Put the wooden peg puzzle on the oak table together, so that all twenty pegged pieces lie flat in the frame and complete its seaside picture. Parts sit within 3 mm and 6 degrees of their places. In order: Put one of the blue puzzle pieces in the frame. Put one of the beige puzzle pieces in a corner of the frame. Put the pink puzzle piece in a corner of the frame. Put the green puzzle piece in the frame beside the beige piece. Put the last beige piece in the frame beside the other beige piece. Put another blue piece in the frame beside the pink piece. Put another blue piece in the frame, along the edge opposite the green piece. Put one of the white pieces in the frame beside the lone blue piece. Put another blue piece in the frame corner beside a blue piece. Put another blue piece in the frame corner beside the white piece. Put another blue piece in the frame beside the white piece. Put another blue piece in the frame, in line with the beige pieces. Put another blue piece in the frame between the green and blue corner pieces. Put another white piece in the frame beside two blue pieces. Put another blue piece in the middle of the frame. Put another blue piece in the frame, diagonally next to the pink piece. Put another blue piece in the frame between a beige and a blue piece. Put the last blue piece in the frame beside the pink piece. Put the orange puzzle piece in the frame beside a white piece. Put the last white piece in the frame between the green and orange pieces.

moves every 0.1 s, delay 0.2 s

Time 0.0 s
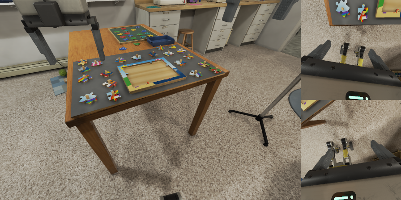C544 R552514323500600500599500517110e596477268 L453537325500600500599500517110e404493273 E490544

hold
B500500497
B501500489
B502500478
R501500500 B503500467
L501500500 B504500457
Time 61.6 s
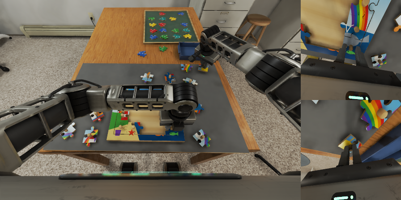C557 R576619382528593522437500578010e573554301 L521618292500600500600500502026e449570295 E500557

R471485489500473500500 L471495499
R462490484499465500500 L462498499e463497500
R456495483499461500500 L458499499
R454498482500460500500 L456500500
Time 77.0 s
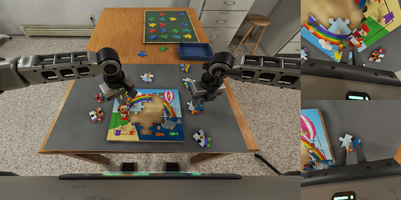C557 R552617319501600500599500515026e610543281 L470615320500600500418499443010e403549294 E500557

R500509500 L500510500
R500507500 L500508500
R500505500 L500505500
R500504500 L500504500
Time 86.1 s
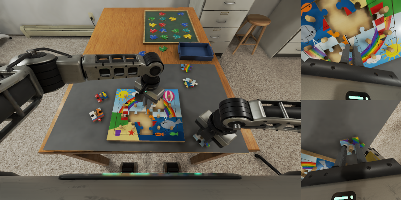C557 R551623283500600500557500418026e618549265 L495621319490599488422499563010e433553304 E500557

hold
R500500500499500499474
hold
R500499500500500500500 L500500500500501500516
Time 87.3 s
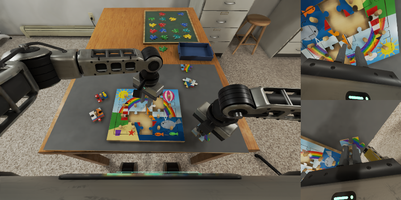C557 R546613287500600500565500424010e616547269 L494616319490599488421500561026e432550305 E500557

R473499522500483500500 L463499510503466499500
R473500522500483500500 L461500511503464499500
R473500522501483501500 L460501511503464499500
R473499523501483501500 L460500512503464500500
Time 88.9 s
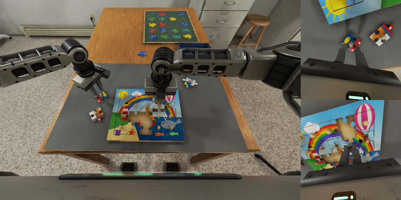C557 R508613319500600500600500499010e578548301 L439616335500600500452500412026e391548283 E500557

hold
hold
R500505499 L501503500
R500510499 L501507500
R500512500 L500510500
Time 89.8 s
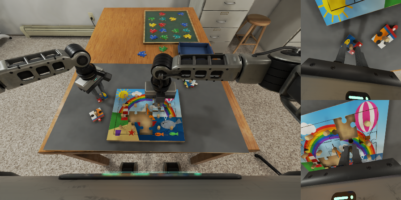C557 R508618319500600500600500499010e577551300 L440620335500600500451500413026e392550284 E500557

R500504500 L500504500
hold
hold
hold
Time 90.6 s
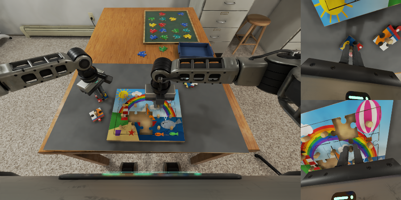C557 R508621319500600500600500499026e577552300 L440624335500600500451500413011e392551284 E500557

R500496500 L500496500
R500488500 L500488500
R502483503 L502482498500503500500
R505485508501501500500 L506480495500507500500
R510490518503503500500 L514482490500516500500
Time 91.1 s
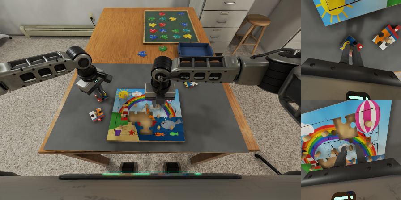C557 R508619319500600500600500499026e577551300 L440621335500600500451500413010e392550284 E500557

R517494529505504500500 L523485483500526500500e502491506
R523498537505505500500 L531490477499534500500e505494508
R526499541506506500500 L534494475499538500500
R527499543507507499500 L534498474500540500500
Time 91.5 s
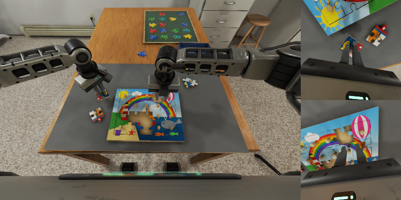C557 R513614326500600504600500495026e580548300 L446614331500600500432500427010e391547284 E500557

R527499543507506499500 L535499474500540500500
R527500543507506499500 L535500473500540500500
R527500543507506499500 L535500474500540500500
R527500543507506499500 L535500474499540500500
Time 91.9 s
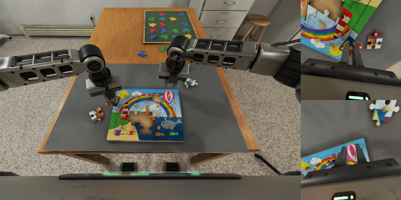C557 R524614344502599513599500486026e584546300 L460612319500600500403500477010e396547289 E500557

R527499543507507499500 L535500474499540500500
R527499543506507498500 L535500474500540499500
R527499543506506498500 L534500474500540499500
R526500541507506498500 L533500475500538500500
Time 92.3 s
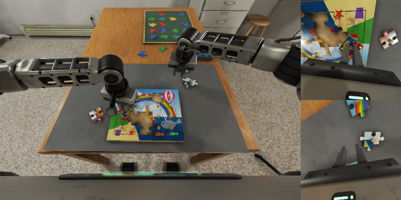C557 R535614360504598521598500478026e583545300 L474612309499600500404500529010e405549295 E500557

R526501539507506498500 L532501476500536500500
R520502532505504498500 L527502480500530500500
R513503522503503499500 L518502487500521500500
R506505512502502499500 L509503493499511500500
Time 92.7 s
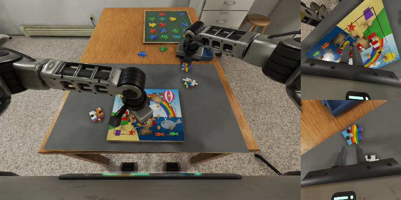C557 R548614380510595530595500468026e577545302 L490612297500600500442500581010e418550301 E500557

R502506505 L504504497499504499500
R501504501501500500500 L501504499
R500502499
hold
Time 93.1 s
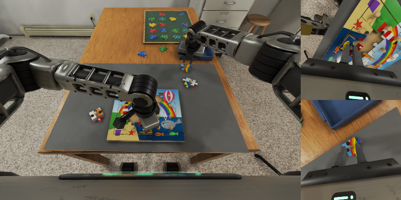C557 R552616387513594533594500465026e571546304 L495613293500600500460500592010e424551303 E500557

hold
hold
R500503500 L499505500
R499507500 L499510501
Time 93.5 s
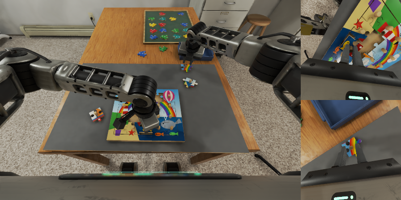C557 R552616387512594533594500465026e571546304 L495614293500600500460500592010e424551302 E500557

R499509500 L499513501
R499510500 L500512500
R500509500 L500510500
R500507500 L500508500
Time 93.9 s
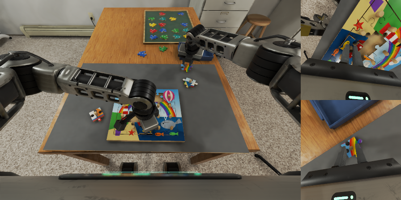C557 R552619387512594533594500465026e570547303 L495618293500600499460501592010e424553302 E500557

R500505500 L500505500
R499504500 L500504500
hold
hold
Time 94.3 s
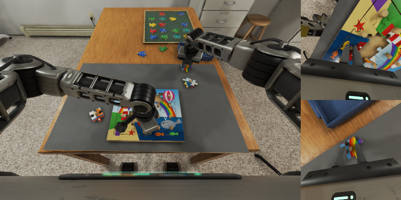C557 R552622387512594533594500465026e568549303 L495621293500600500460500592010e424554301 E500557

hold
R500500500500500500474 L500500500500500500516
hold
hold
hold
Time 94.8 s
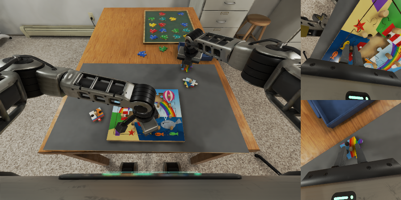C557 R552622387512594533594500465015e568549303 L495621293500600500460500592025e424555301 E500557

R501496500 L500496500
R501489500 L500488500
R498482497500503500500 L497484501500498500500
R493479491500507500500 L491486503500495500500
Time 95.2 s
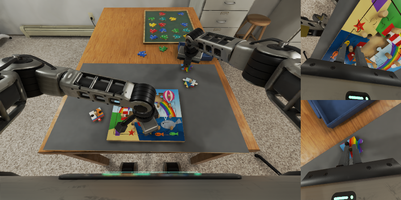C557 R552621387512594533594500465010e568549303 L495620293500600500460500592026e424554301 E500557

R486481481500515500500 L481490506500489500500
R477485469500526500500 L468494510500483500500
R470490460499534500500 L458498513500478500500
R466494455499538500500 L454500514500475500500
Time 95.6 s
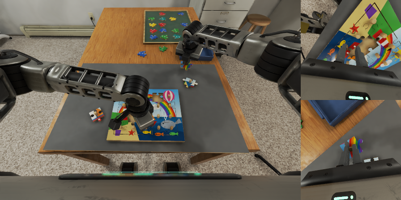C557 R547613381517593531586500450010e573545303 L489615295500600500449500586026e419551301 E500557

R464497453500539500500 L452500514500474501500
R463500451500540500500 L452500514500474501500
R463501451499540500500 L452500515500474500500
R463501451499540500500 L452500515500474500500e467487471
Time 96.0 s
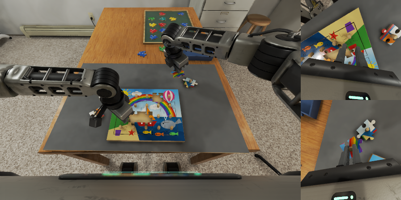C557 R533610362531593517547501412010e569544305 L469614301500600500421500562026e400548292 E500557

R463500453500539500500 L453501514500475500500e472487472
R465501454500537500500 L456501514500477501500
R471502463500530500500e484503499 L463502511500481501500
R480503476500521500500e490495501 L475503507500487500500
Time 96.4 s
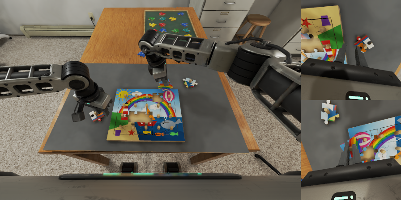C557 R517611341535594497491500400010e559549305 L448615308500600500404500528026e386543280 E500557

R489503487500512500500e493495502 L487505504500493500500
R496504495 L495506502500497500500
R500504499 L499504501
L500502500
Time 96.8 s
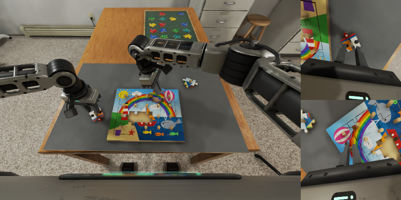C557 R509612331533593487464500407010e554549305 L439616311500600500401500511026e381541273 E500557

hold
hold
hold
R500505500500501500500 L501503499
R499510500 L501507499
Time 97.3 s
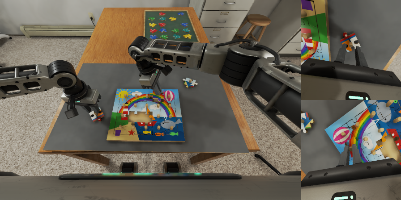C557 R509613331533593487464500407010e554549305 L439617311500600500401500510026e381542273 E500557

R499512500 L501509500
R500512501 L500509500
R500510500 L500509500
R500508500 L500508500
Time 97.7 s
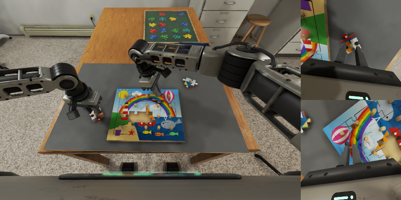C557 R509616331533593487464500407010e553551304 L439619311500600500401500511026e381543273 E500557

R500506500 L500506500
R500504500 L500503500
L500501500
hold
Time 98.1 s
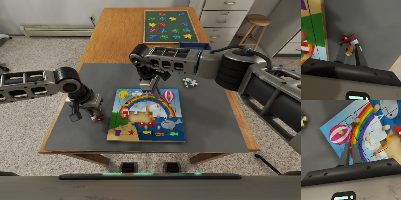C557 R509620332533593487464500407010e552553304 L439623310500600500401500511026e382544273 E500557

hold
R500500500500500500516 L500500500500500500474
hold
hold
hold
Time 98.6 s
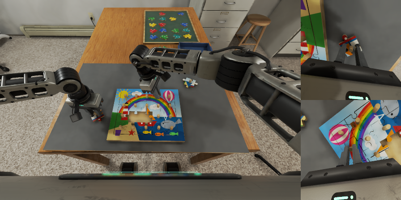C557 R509620331533593487464500407016e552553304 L439623311500600500401500511024e382544273 E500557

R500496500 L500496500
R500489500 L500489500
R503485502 L504482500500501500500
R508486505501500502500 L511479500500503501500
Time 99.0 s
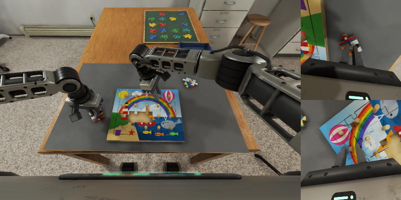C557 R509619331533593487464500407026e552553304 L439622310500600500401500511010e382544273 E500557

R519491511502500504500 L524481498500508500500
R531495518502500507500 L540485497500513500500
R540499524503500509500 L552490496500516500500
R544500527504500510500 L557494496500518500500e538506539
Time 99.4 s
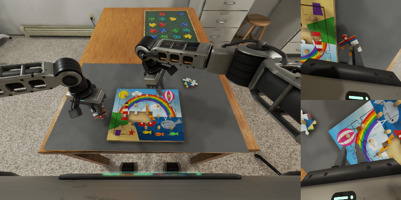C557 R515614335529595489464501407026e558550305 L446614310500600500402500519010e383542276 E500557

R545500527504500510500 L559498496500519500500
R546500527504500511500 L559500496500519500500
R545502526503500510500 L558500496500518499500
R543502525503500509500 L555501495500518499500
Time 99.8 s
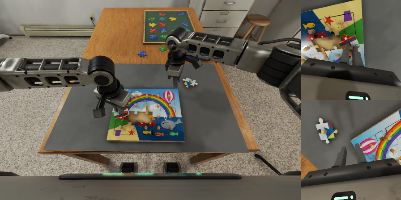C557 R534614346515599495464500407026e576548302 L471612308499600500411500545010e399546292 E500557

R534503521503500508500 L545502496500515500500
R524505514503500505500 L530502497500510500500
R512506507502500503500 L516503499500505499500
R504505503 L506504500
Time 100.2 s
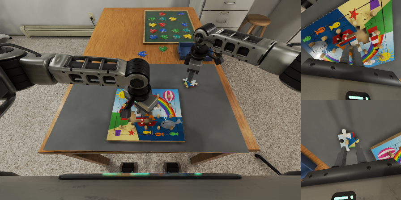C557 R549615355503600499464500407026e588547297 L491612306499600500423500563010e420549302 E500557

R501504501 L501504500
hold
hold
hold
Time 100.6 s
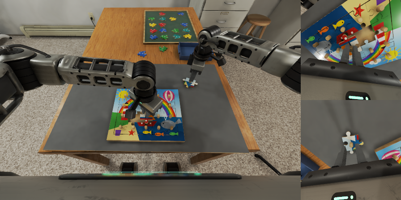C557 R553617357500600500464500407026e589548296 L495614306500600500426500567010e424550303 E500557

R499504499 L500505500
R499507499 L499510501
R499510499 L499512500
R500510500 L500511500
R500509500 L500510500
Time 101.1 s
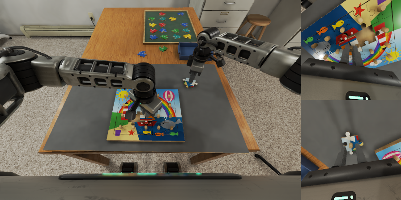C557 R552619357500600500464500407026e589549296 L495616306500600500426500567010e423551302 E500557

R500507500 L500508500
R500505500 L500506500
R500504500 L500504500
L500502500
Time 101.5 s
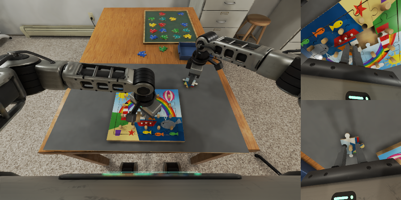C557 R552622357500600500464500407026e588551296 L495620306500600500425500567010e424553302 E500557

hold
hold
R500500500499500500474 L500500500500500500516
hold
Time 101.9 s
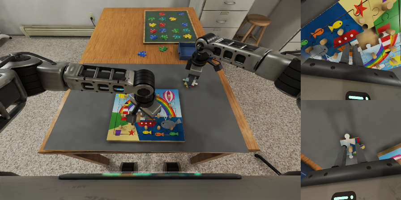C557 R552623357500600500464500407026e588551296 L495621306500600500425500567010e424554302 E500557

R500499500500500500500
hold
R500496500 L500496500
R500489500 L500488500
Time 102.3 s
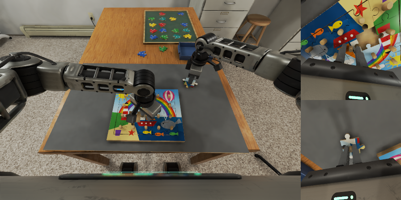C557 R552623357500600500464500407010e587551296 L495621306500600500426500567026e424554302 E500557

R497483498 L497483501500499500500
R491480493500499500500 L491484501500498500500
R479481485500496500500 L479487502500496500500
R466485476500494500500 L465489502500494500500
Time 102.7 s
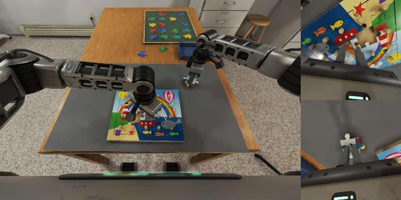C557 R552619356500600500463500407010e589549296 L494617306500600500425500566026e423552302 E500557

R456490468499492500500 L455490503500492500500
R450494464500491500500 L451490504500491500500
R449498463500491500500 L449490505500491501540
R449500462499492500500 L449491504500491501540
